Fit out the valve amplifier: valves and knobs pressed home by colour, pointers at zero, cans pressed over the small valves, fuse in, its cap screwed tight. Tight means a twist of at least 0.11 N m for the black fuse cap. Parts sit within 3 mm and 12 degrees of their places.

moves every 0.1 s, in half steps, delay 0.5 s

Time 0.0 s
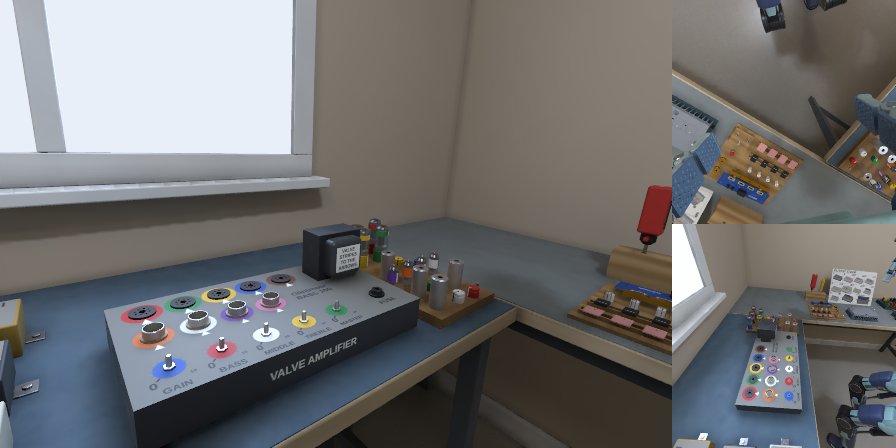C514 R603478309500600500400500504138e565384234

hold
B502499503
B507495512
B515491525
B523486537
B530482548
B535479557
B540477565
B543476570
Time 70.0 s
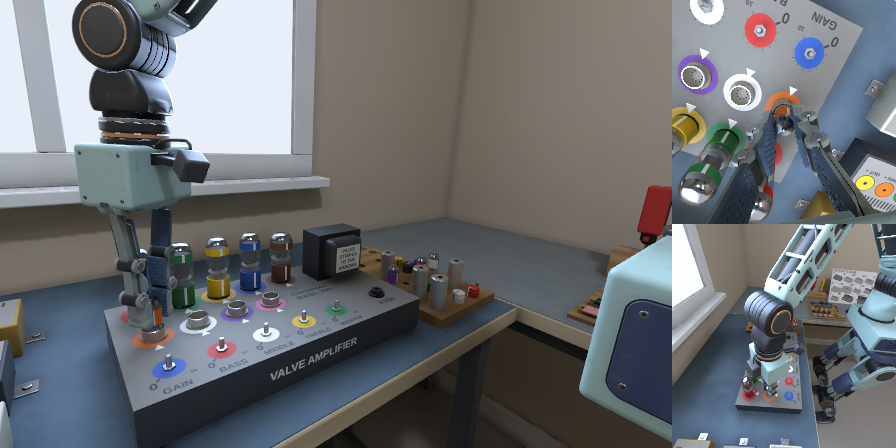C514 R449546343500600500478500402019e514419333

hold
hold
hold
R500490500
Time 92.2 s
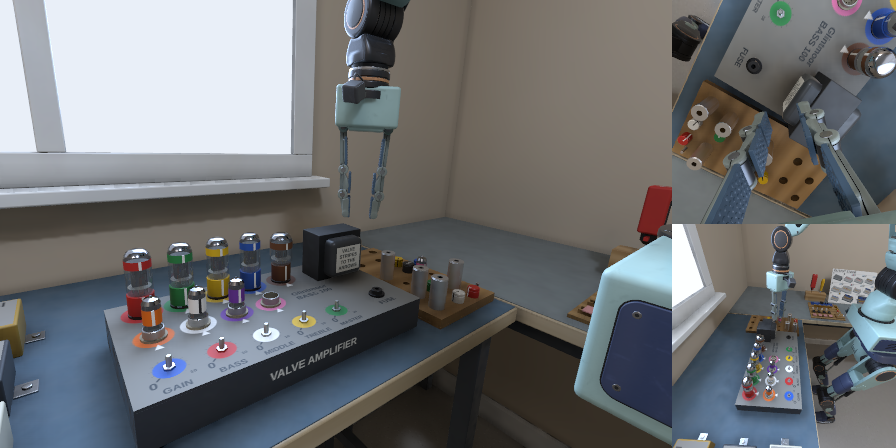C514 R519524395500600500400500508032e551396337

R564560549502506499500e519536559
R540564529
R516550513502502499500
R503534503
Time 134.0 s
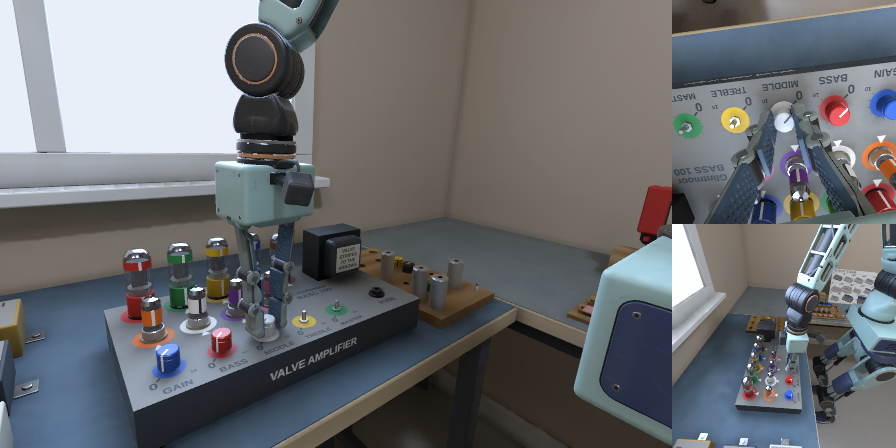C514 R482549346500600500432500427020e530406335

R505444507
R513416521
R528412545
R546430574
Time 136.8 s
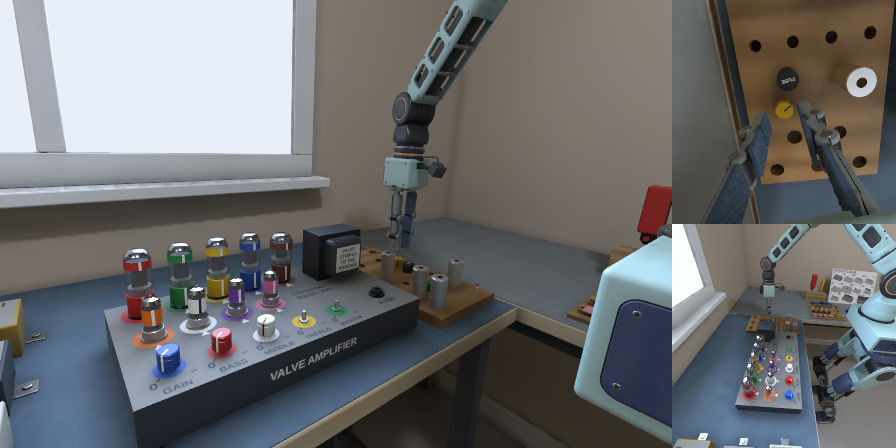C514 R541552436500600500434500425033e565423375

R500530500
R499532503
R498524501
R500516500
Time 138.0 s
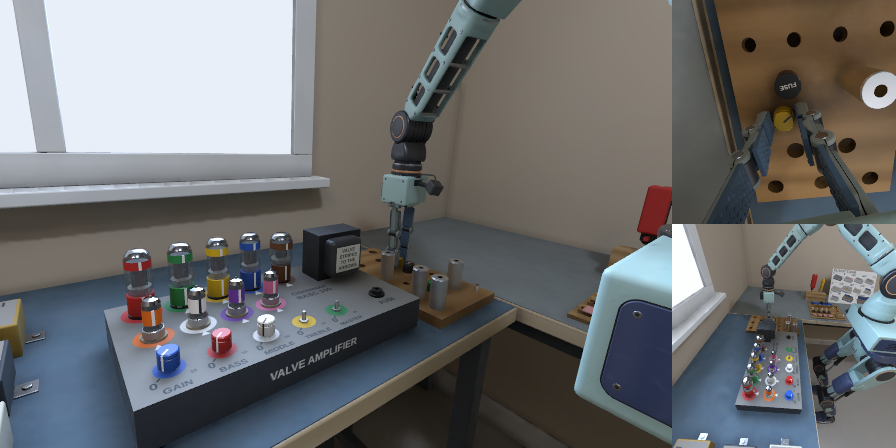C514 R541559436500600500434500425021e564427378

R500454500e515474485
R502420499
R496394491
R481388467498498501500
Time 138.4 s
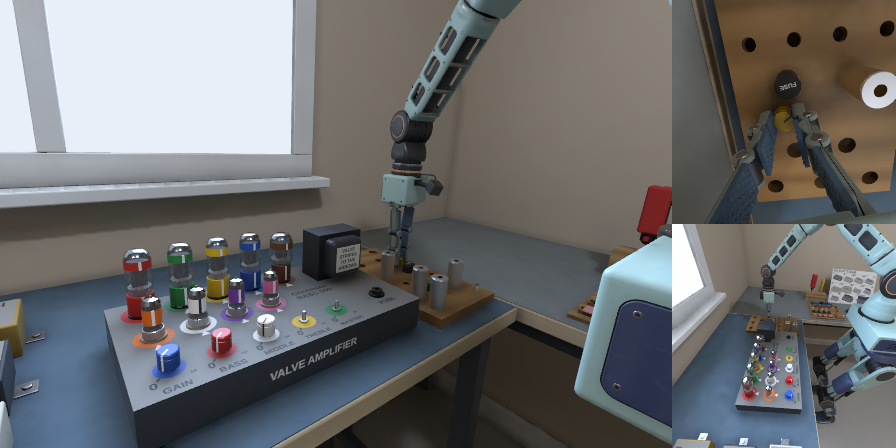C514 R541559436500600500434500425020e564427378

R463402439498496501500
R449432415499496498500
R439458398499496498500
R435478388497494499500
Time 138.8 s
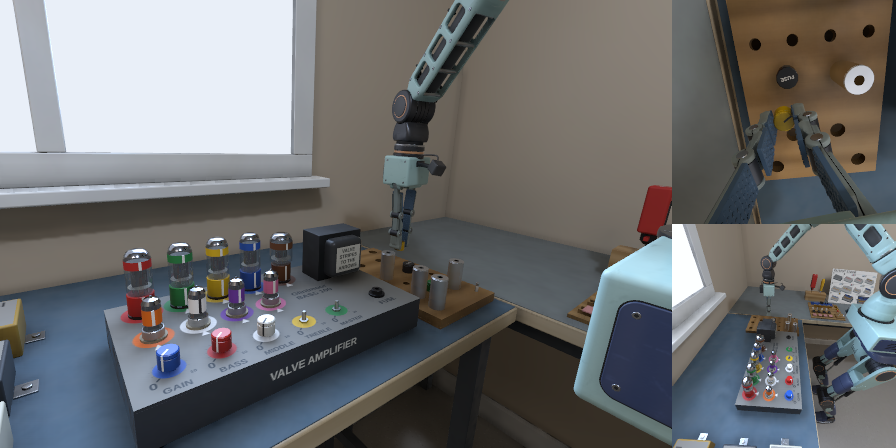C514 R541543435500600501434500425020e567418372

R435490387497494499500
R434494385497494499500
R435494387498494501500
R435492387498494501500
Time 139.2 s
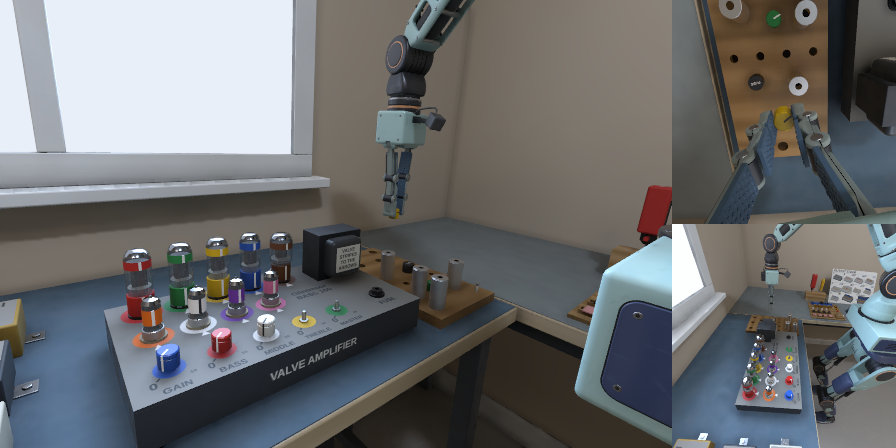C514 R532528421500600501436501423020e566406360

R435494387498496501500
R435500387498496501500
R435508388498494501500
R439532398
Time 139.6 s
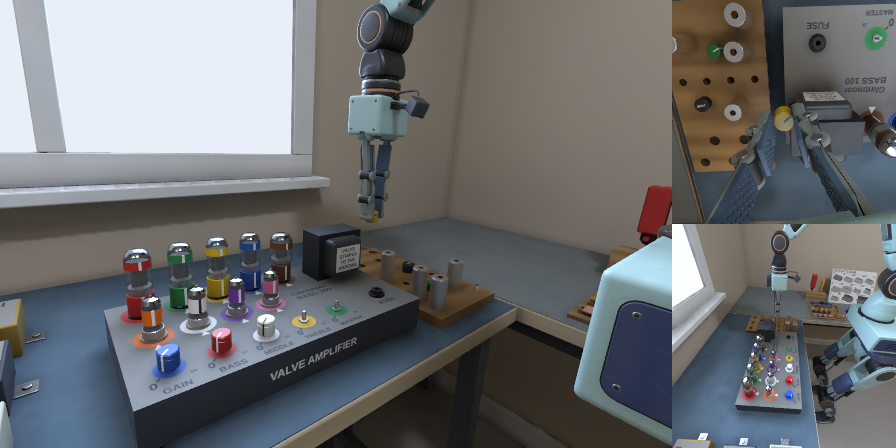C514 R517525396500600501439501420020e561398347

R447556412498496501500
R467572442
R486572473
R497554493
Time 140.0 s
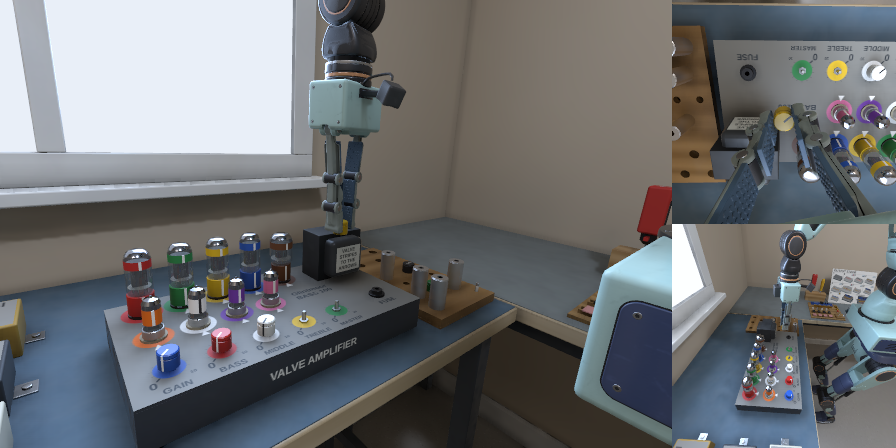C514 R503524371500600501442501418020e556394336

R498528501
hold
hold
R500500500
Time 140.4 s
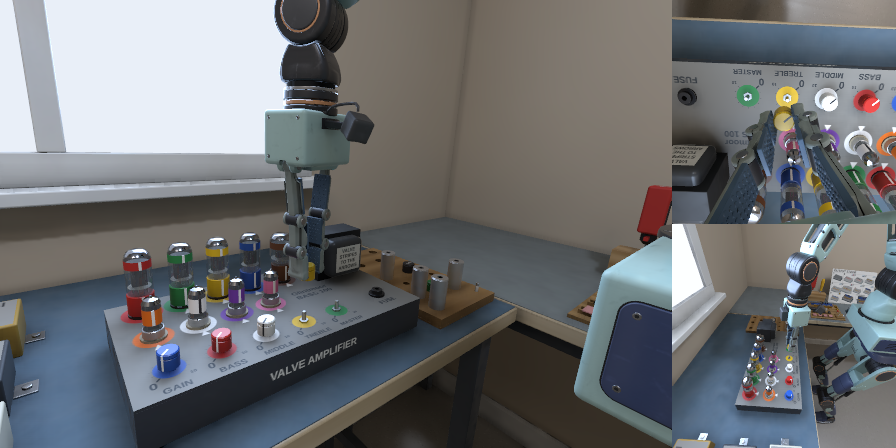C514 R493539355500600500444500417020e543399336

hold
R500502500
R502508499
R502516499
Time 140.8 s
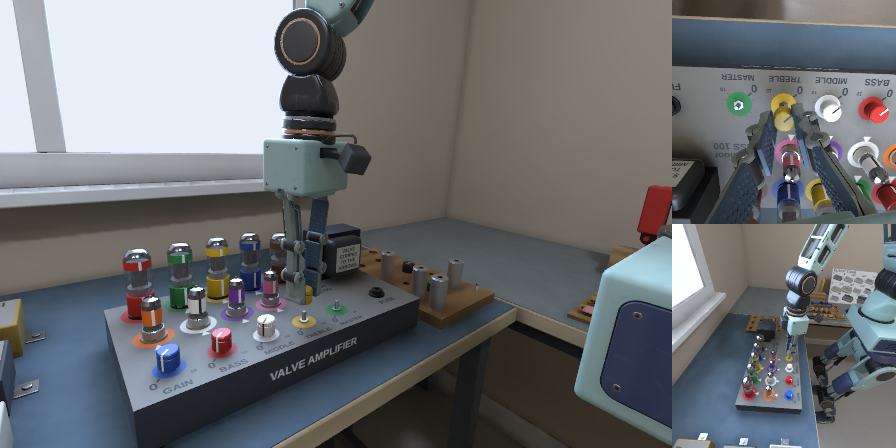C514 R493543355499600500444500417020e541401338

R500518500
R500514500
R500510500
R499508498
R500506500
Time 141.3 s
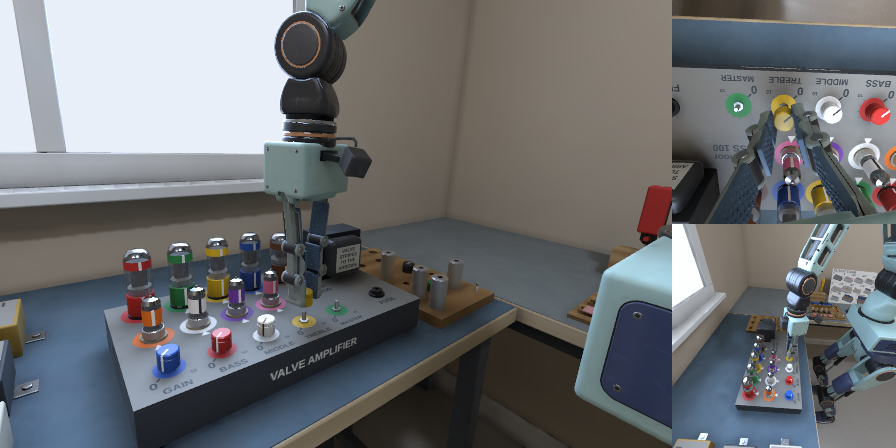C514 R493544354500600500444500417020e539402338

hold
hold
R500508500
R500518500
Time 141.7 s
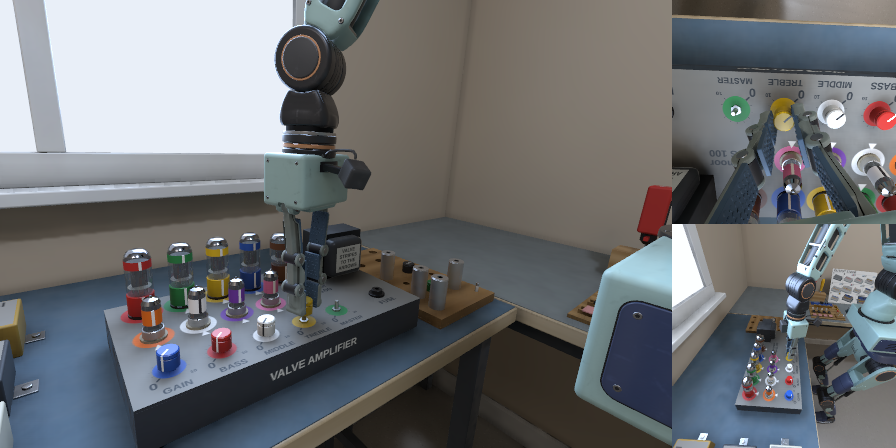C514 R493547354500600500444500417020e538403339

R500520500
R500520500
R500522500
R500524500
hold
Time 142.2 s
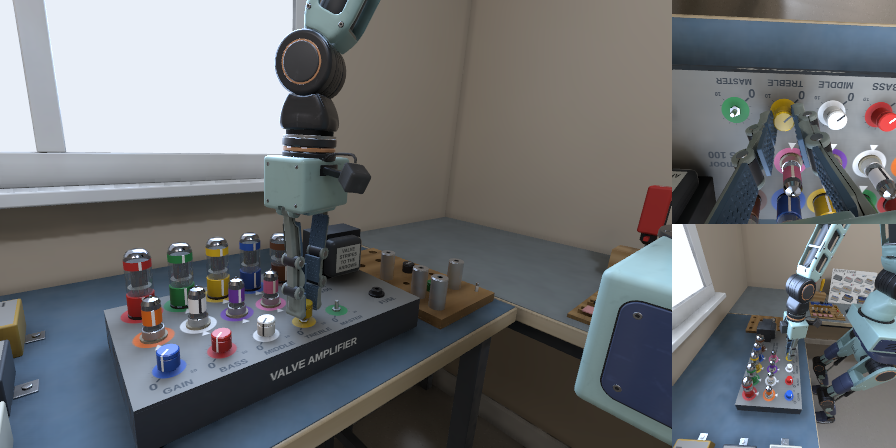C514 R493548354500600500444500417020e537403339

hold
R500516500
R500510500
hold
hold
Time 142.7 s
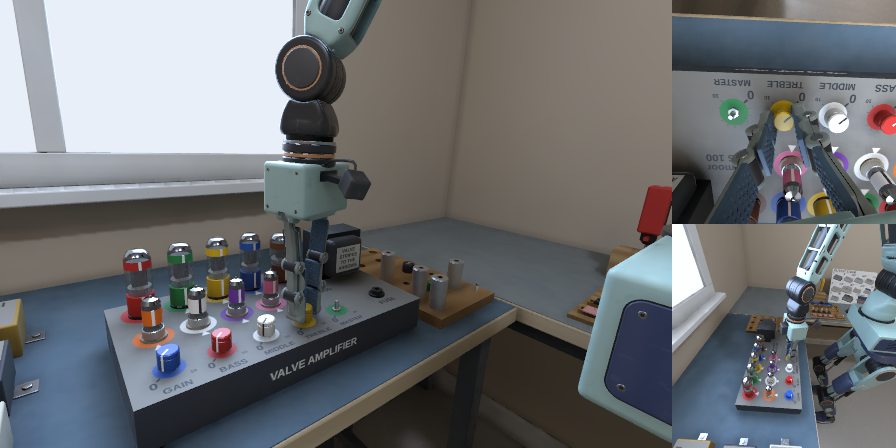C514 R493549354499600500445500417020e536404340

R500502500
R500496500
hold
R500494500
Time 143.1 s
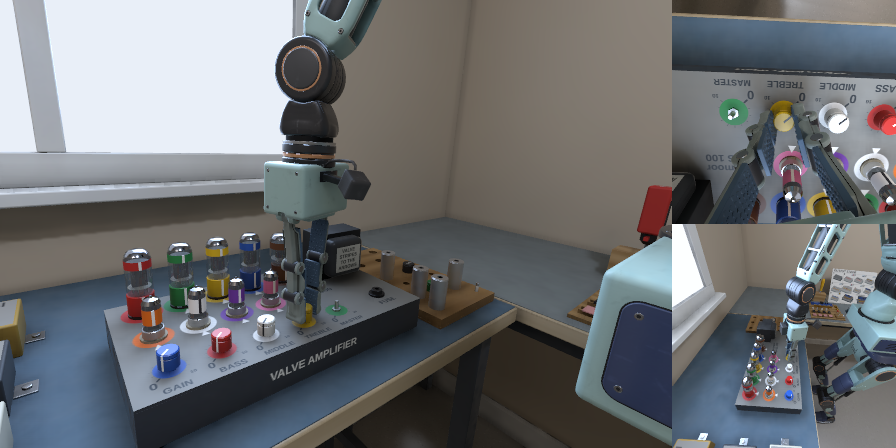C514 R493549354499600500445500417020e536404339

hold
hold
R500494500499502498513
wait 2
R500502500500500500500
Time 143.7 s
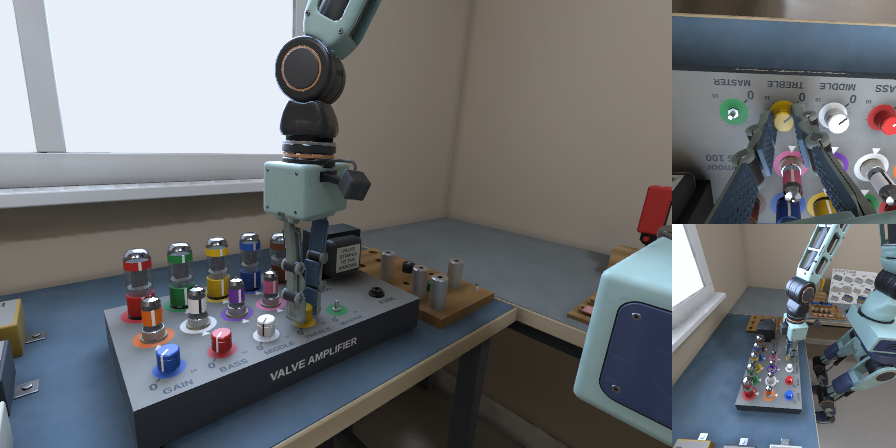C514 R493549354500600500445500417020e536404339

R501492502
R503472501
R514452512500498500500
R533438527500494500500
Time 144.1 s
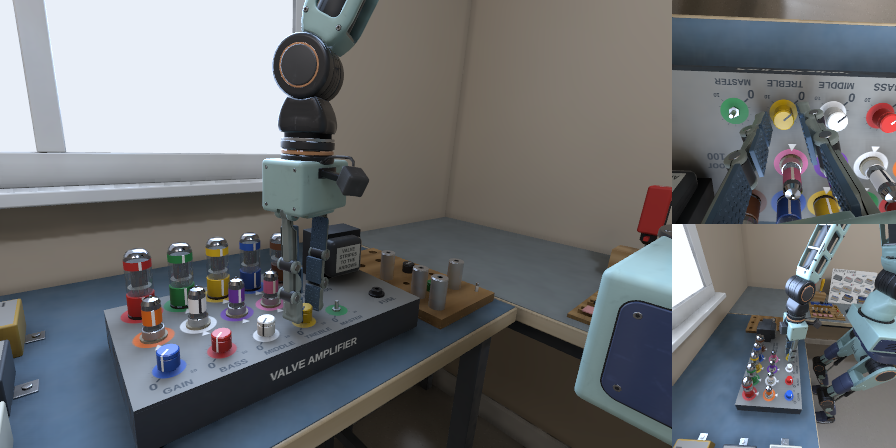C514 R493548354500600500444500417033e536404339

R557442547498484501500
R577464565498474501500e572480517
R589486577500470500500e566490527
R593496580500468500500
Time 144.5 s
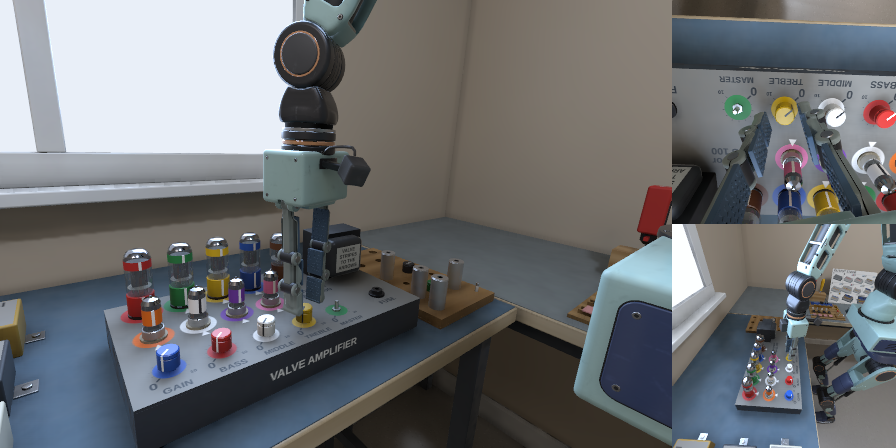C514 R493544355500600500444500417033e538402338

R593498580500466500500
R594498579502466499500
R594498579502466499500
R594498579502466499500
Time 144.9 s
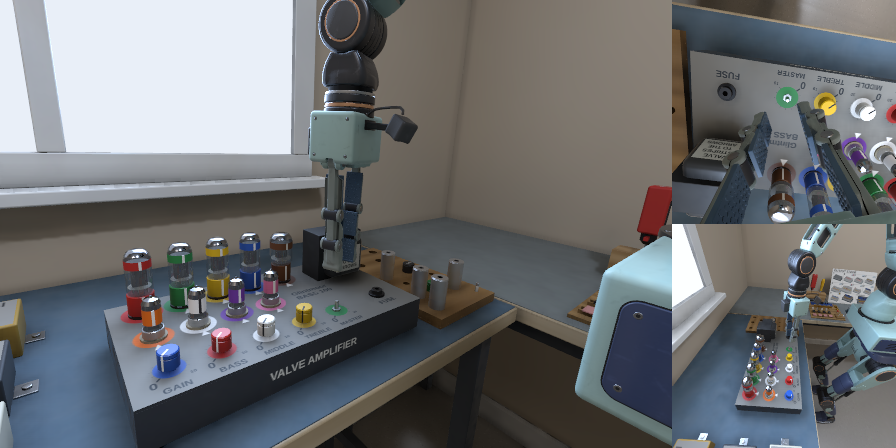C514 R507534366499600500457500410033e553396338

R592504578501468497500
R586516574501472497500
R571532561502480499500
R546548537
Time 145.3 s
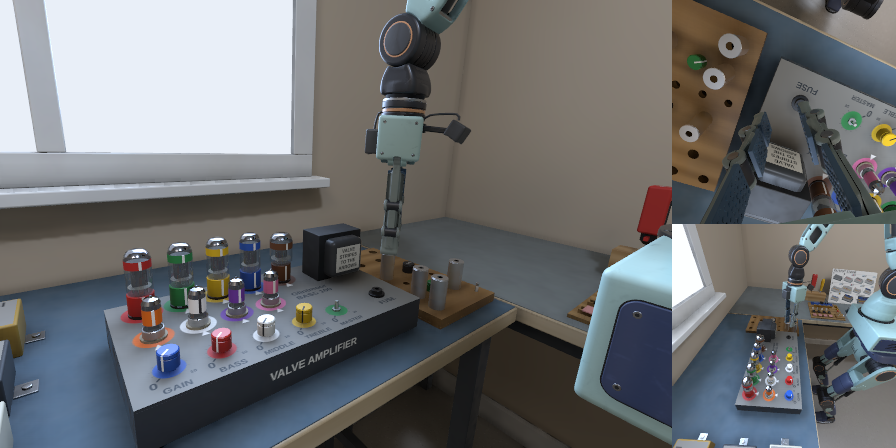C514 R531533385499600500484500401033e569395345

R520546517502498499500
R504530505
R500514500
R499506498
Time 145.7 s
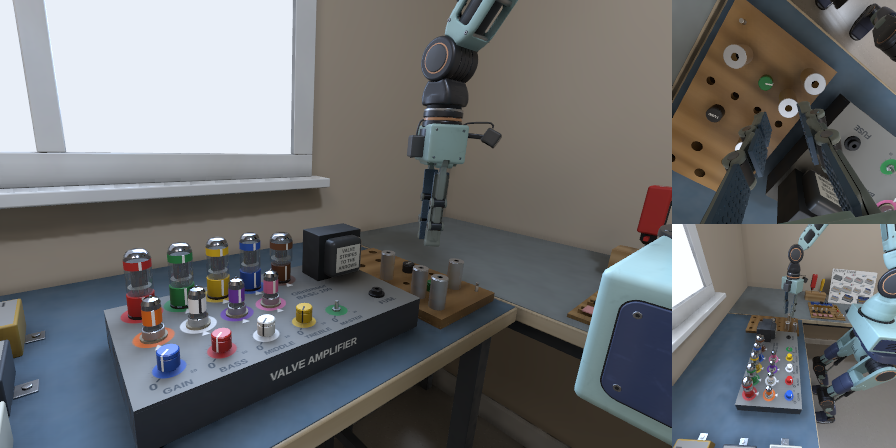C514 R548536400500600499503499400033e577398351

hold
hold
hold
R498518501
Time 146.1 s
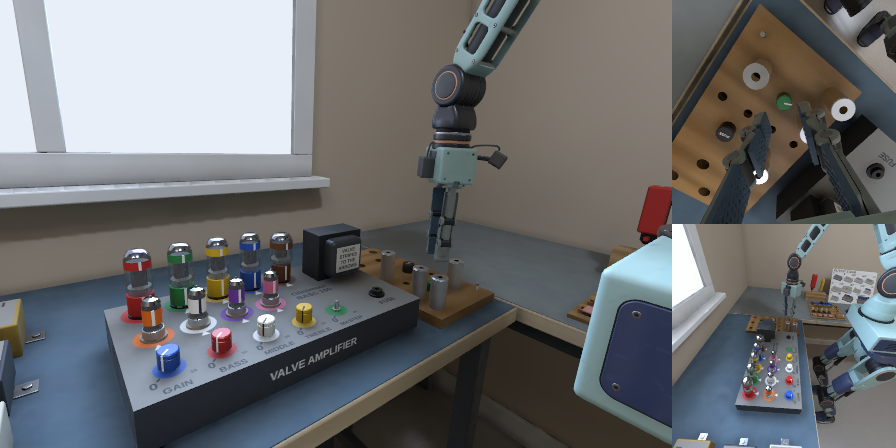C514 R552544403500600500505500400033e579403358

R498538501
R499552503
R498552501
R500544500
R500530500
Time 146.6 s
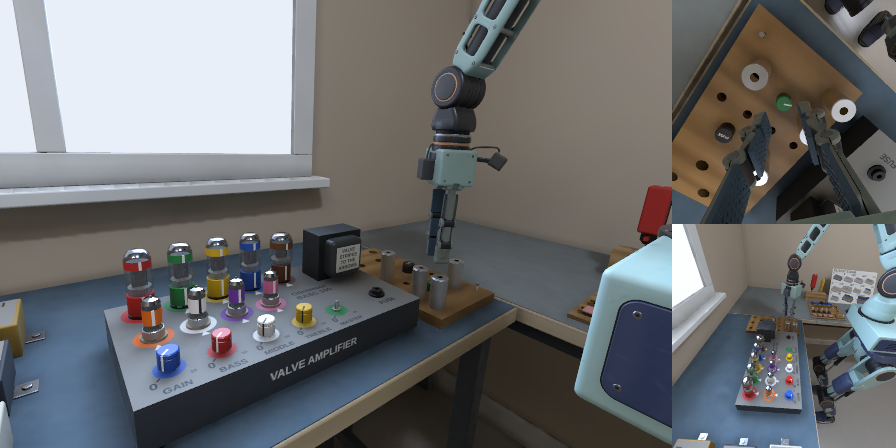C514 R552544403500600500505500400033e579404358

R500518500
R500512500500500500476
hold
hold
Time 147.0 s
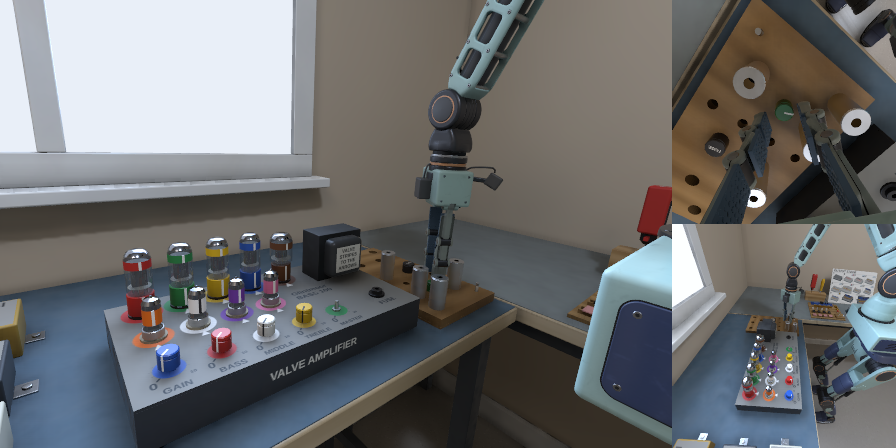C514 R552554403500600500505500400033e576409365

hold
hold
hold
R500496500
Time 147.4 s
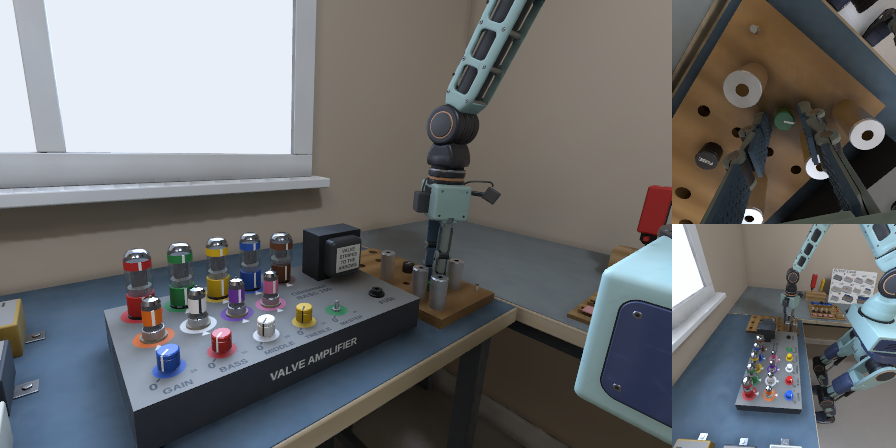C514 R552559403500600500505500400027e575413368

R500482500
R500460500
R500432500
R497410497500498500500
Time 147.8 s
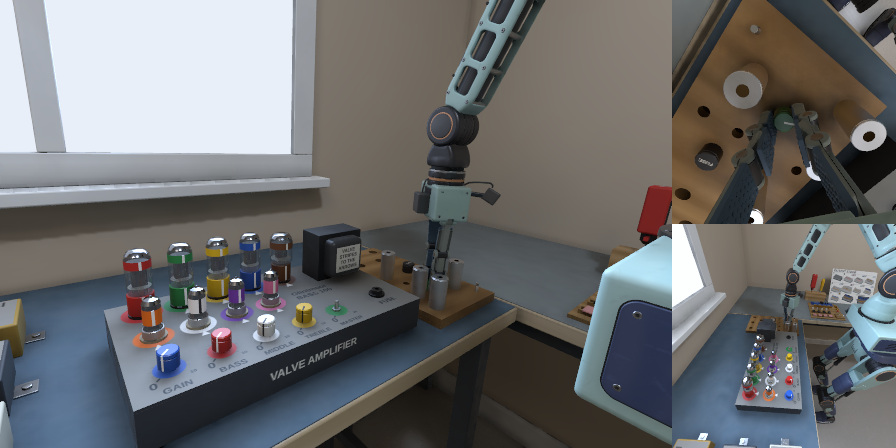C514 R552559403500600500505500400020e575413368

R482402484500496500500
R462412466497494499500
R436440447497488499500
R418470430498482501500
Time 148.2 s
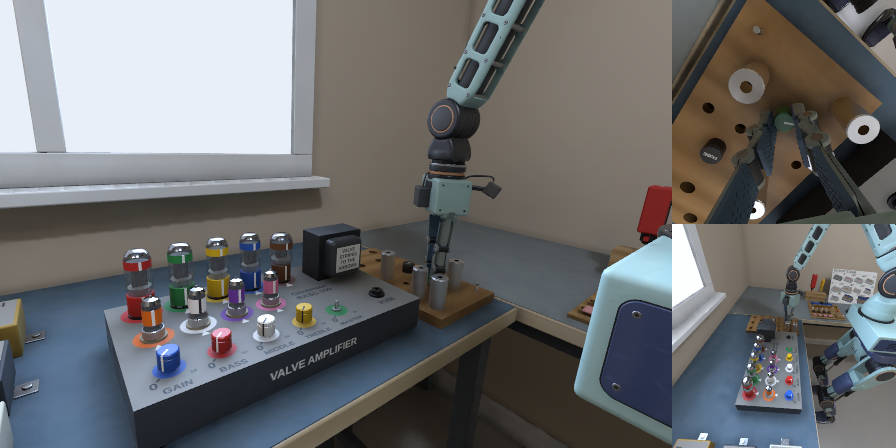C514 R552555403500600500505500400020e576410365

R411496423500480500500
R408512422500480500500
R408520422498480501500
R411522423498482501500
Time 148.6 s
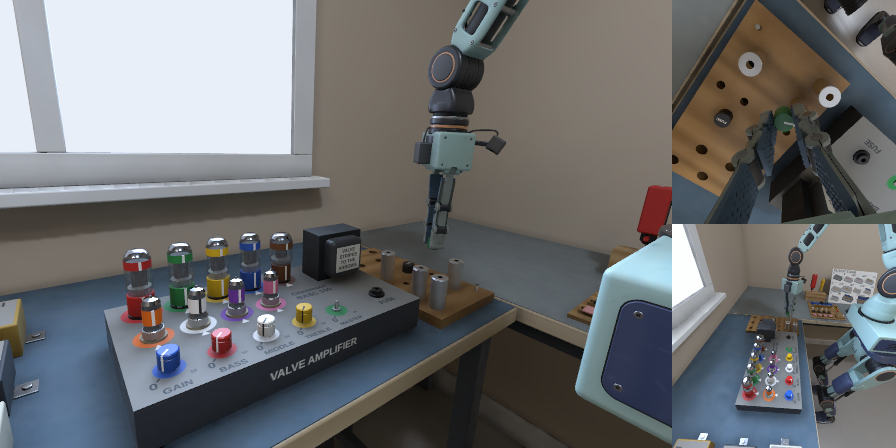C514 R546533399500600501509501400020e576397349

R414520426498482501500
R418520429498484501500e452514505
R435526445499490503500e458516509
R458530463e463516509
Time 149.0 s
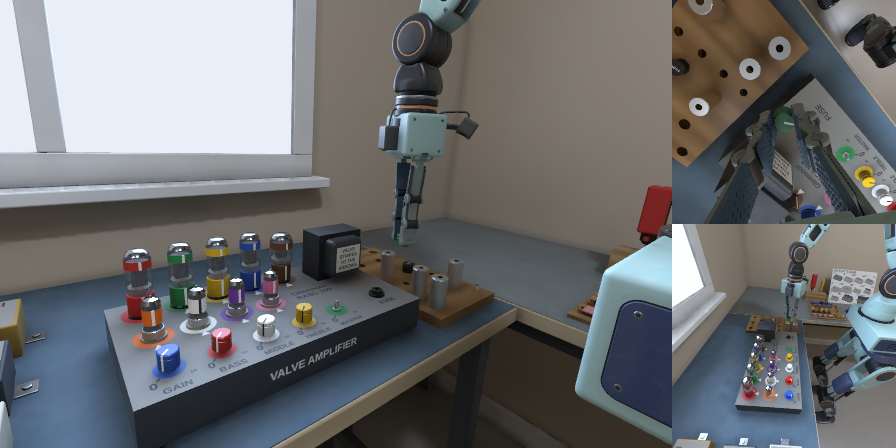C514 R526533382501600501523500403020e567396345

R480524483e478514509
R494516496500500500500e489510509
R500508500
hold
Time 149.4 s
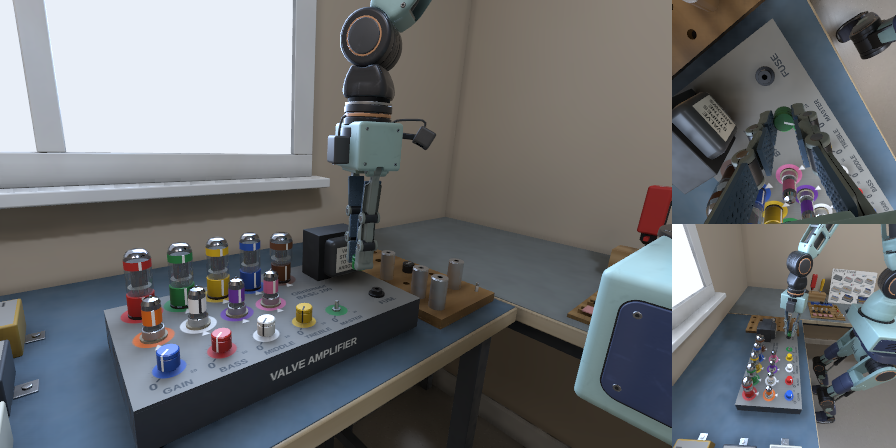C514 R510537368501600500534500406020e558398345

hold
R502510499
R501520497
R501522497
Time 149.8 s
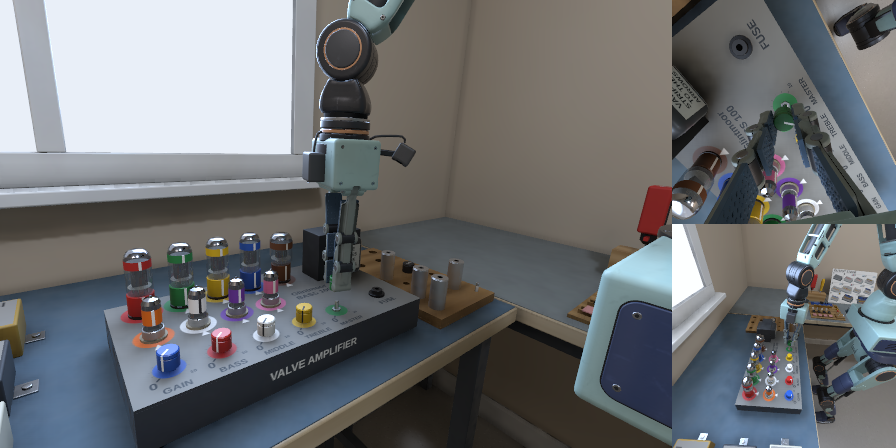C514 R504542363500600500536500407020e552401347

R499516498
R500510500
R500506500
R500504500
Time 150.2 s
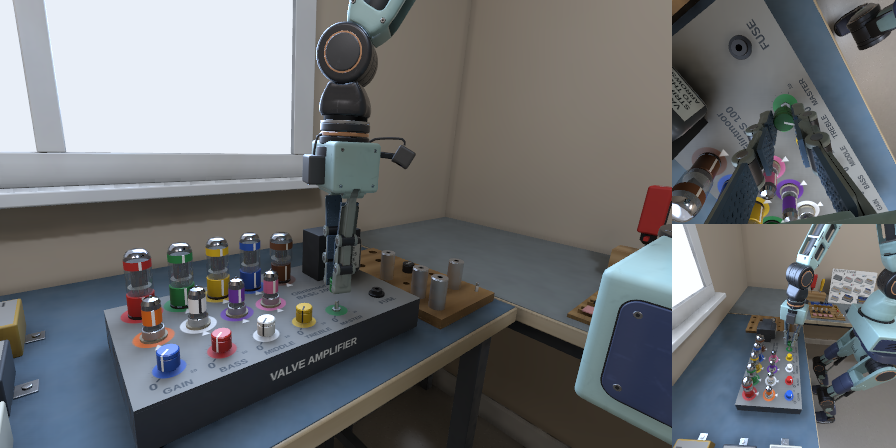C514 R504543363500600500536500407020e551401348

hold
hold
hold
R500510500
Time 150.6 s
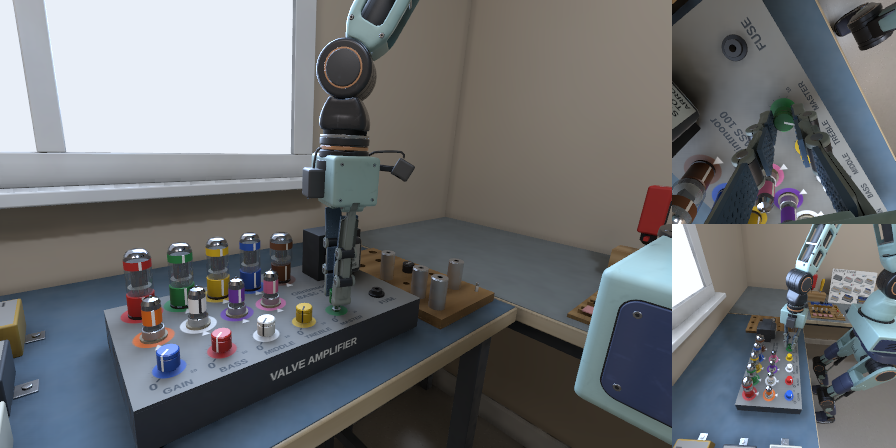C514 R504547363500600500536500407020e549403349

R500518500
R500520500
R500520500
R500524500
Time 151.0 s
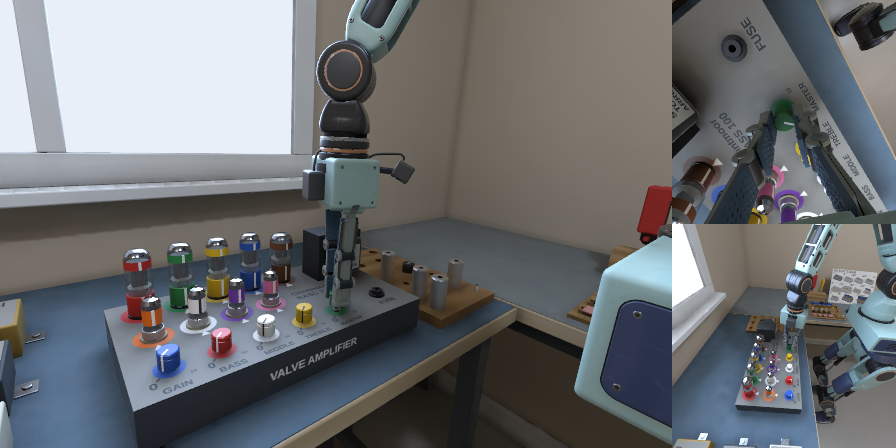C514 R504548363500600500536500407020e549403349

R500526500
hold
R500522500
R500514500
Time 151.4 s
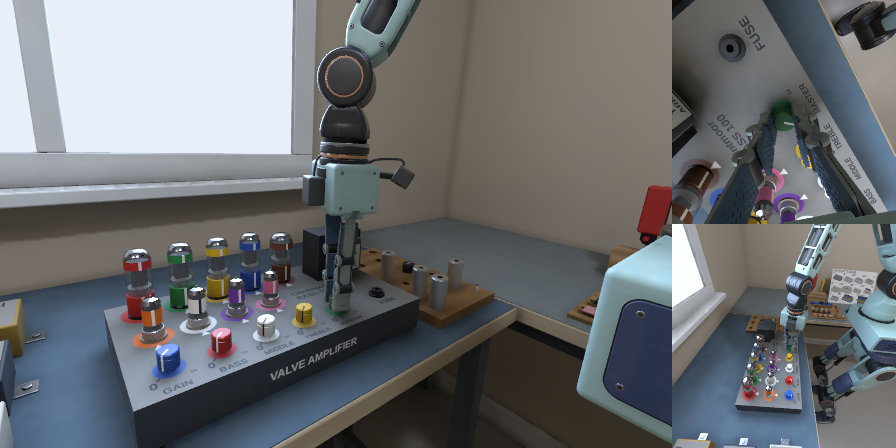C514 R504549363500600500536500407020e547404350

R500508500
R500506500
hold
hold
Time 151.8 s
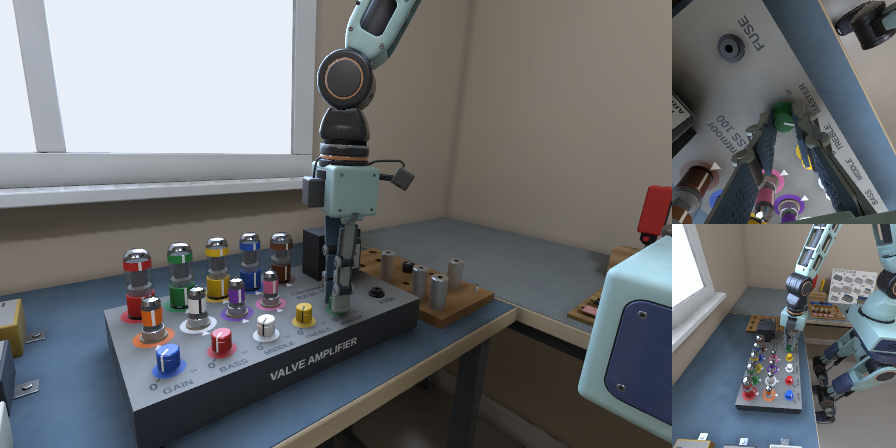C514 R504550363500600500536500407020e547405350

R500500500
R500496500
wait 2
R500494500500500500513
hold
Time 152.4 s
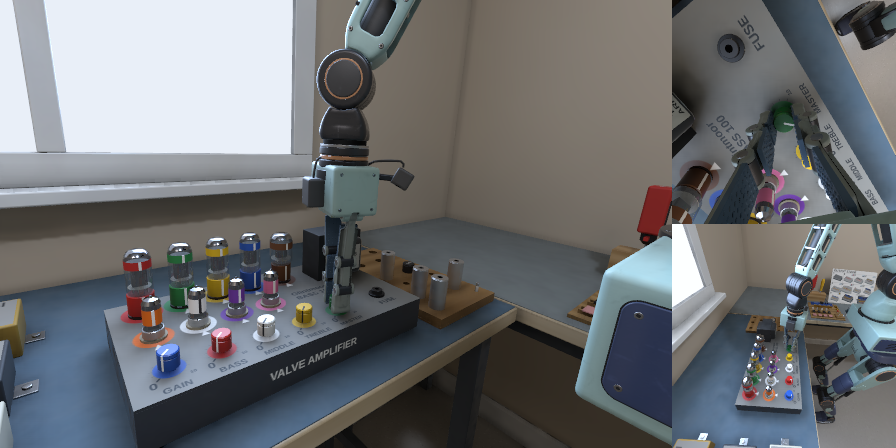C514 R504550363500600500536500407020e547405350

hold
R501502502
R500490500
R502468499
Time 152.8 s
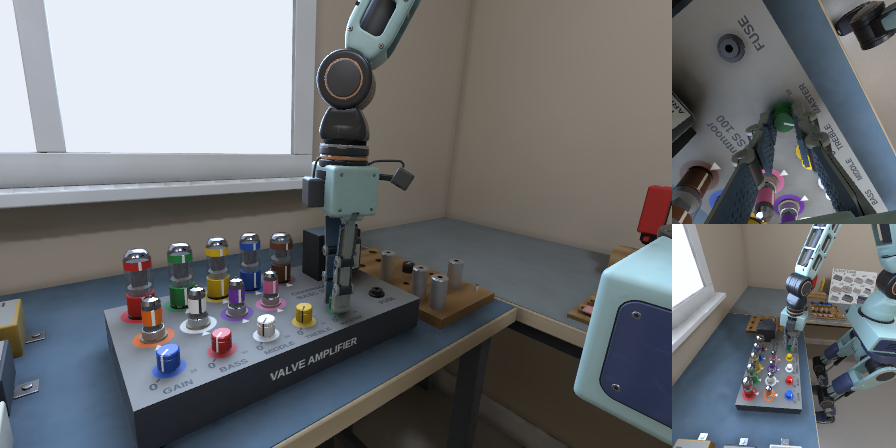C514 R504550363500600500536500407020e547404350

R510442509500504500506
R525420524500512500500
R549424544500526500500
R576446566498544501500
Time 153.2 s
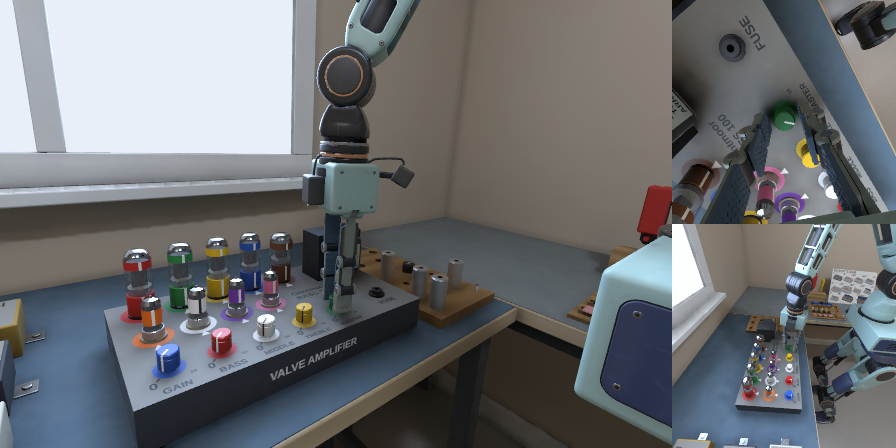C514 R504548363500600500536500407033e548404349

R591474581497554499500
R598494587499556498500
R598510587500554500500
R594522584500554500500
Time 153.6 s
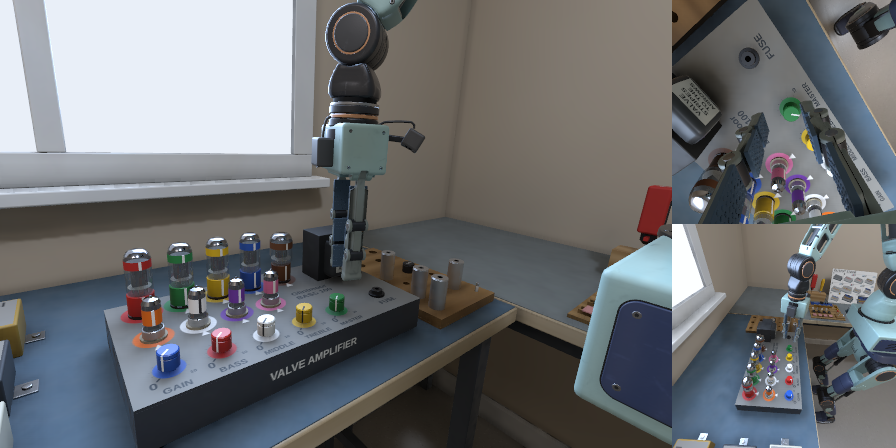C514 R508535366500600501529501404039e556398344

R580538570499544498500
R550552546501522497500
R525552524504508498500
R508536509
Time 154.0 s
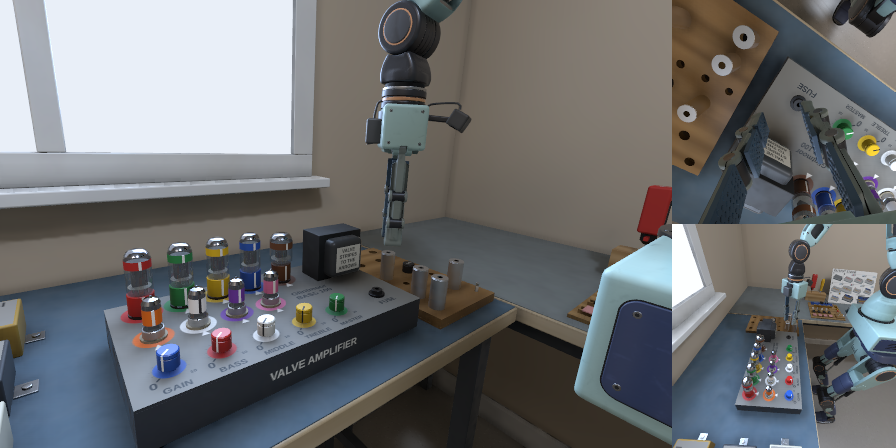C514 R528530383500600500490500401039e567394342

R502518499
R499506498
hold
hold
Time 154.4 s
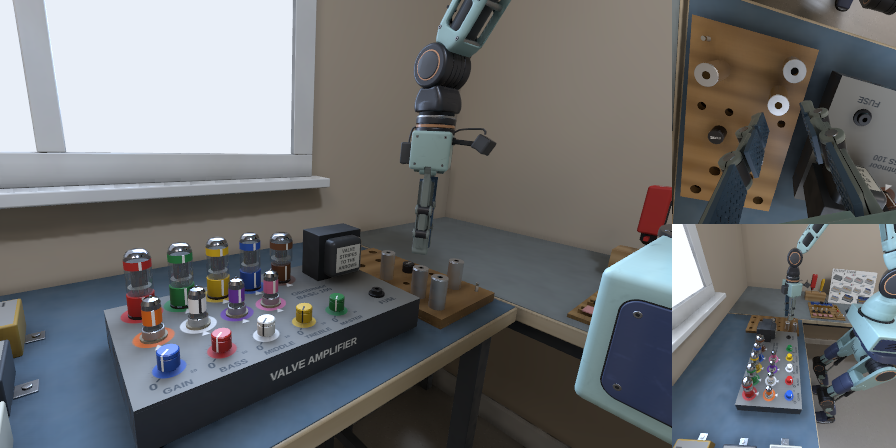C514 R543539396500600499464499407039e572399351

R500522500
R500544500
R498548501
R499538503
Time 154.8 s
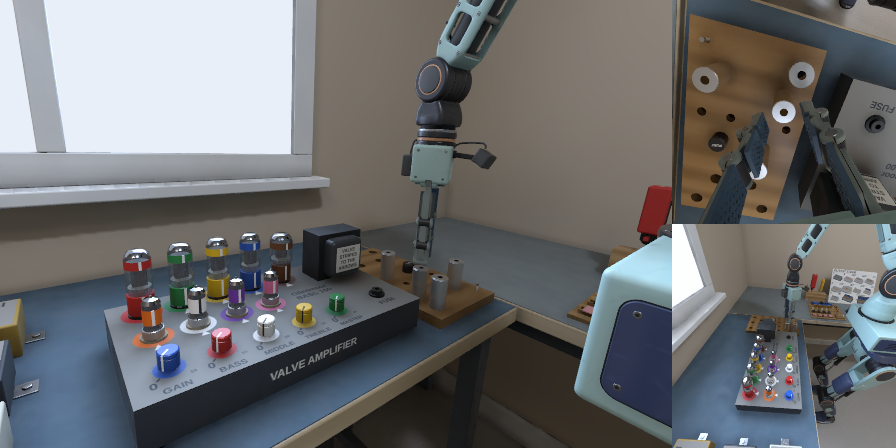C514 R543543397500600500464500407039e571401354

R500526500500500500500
R500516500500500500475
hold
hold
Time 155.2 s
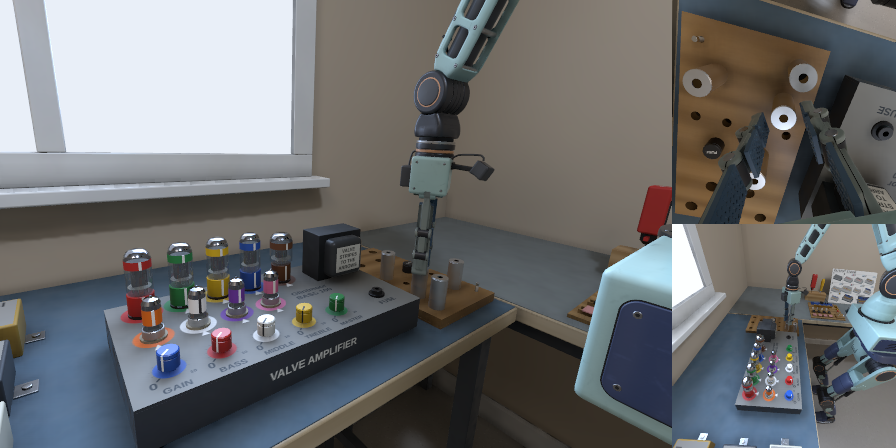C514 R543549397500600500464500407039e569403357

hold
hold
hold
R500496500
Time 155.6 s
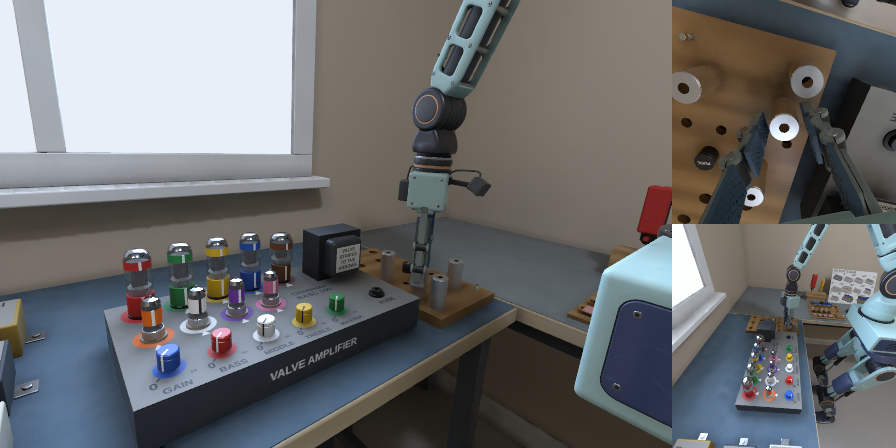C514 R543554397500600500464500407032e567407362

R500480500
R499456498
R494422496
R483398492
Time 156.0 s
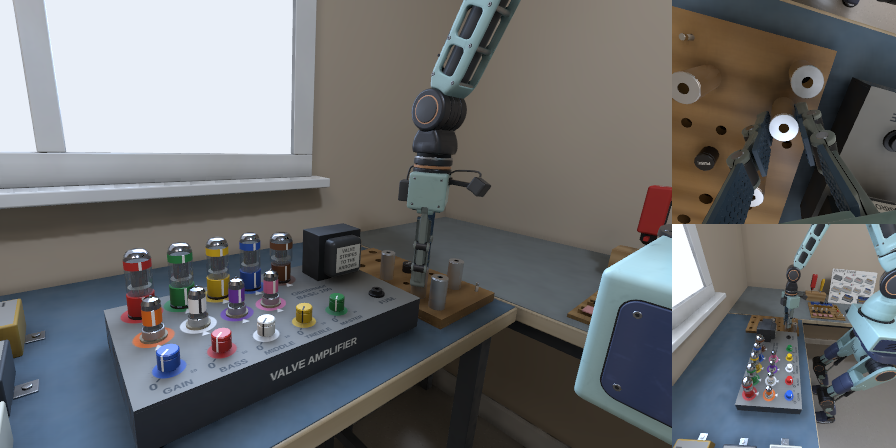C514 R543554397500600500464500407027e567407361

R458400477497494499500
R428412463497488499500
R404436454499486498500
R392454446500484500500
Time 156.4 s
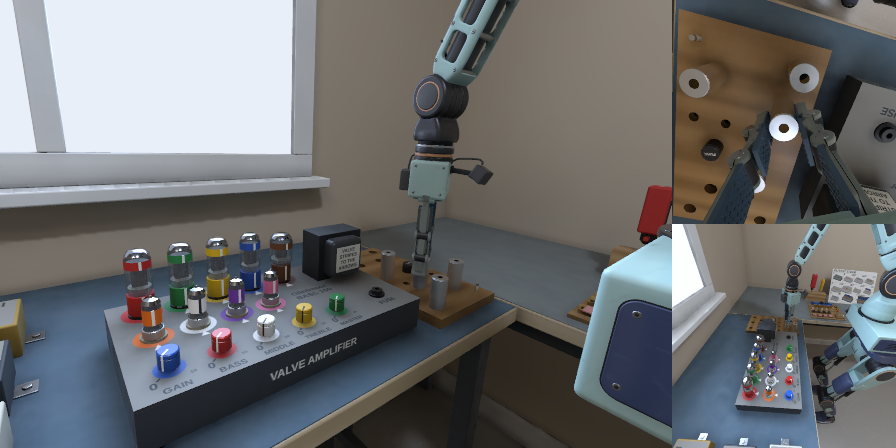C514 R543547397500600500464500407027e569404358

R384468443498484501500e470498486
R386476442498484501500e467506499
R387480444499484503500
R384482443499486503500
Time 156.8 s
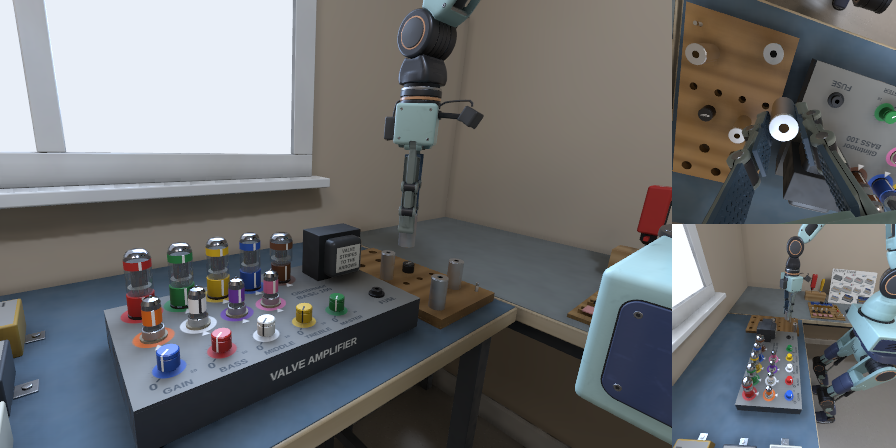C514 R532526391500600500469501405027e570395344

R389494443498486501500
R396510449498488501500
R425536462501492502500
R458552477
